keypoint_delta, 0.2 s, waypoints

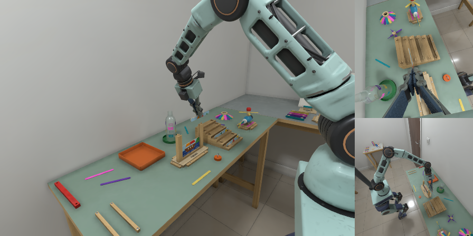R 92 288 841, 34 86 38, 74 0 -67, 0. Base. Camera 476, -1 35 94, 100 4 0

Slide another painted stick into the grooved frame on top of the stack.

R470501457503500495497500501 B500500500
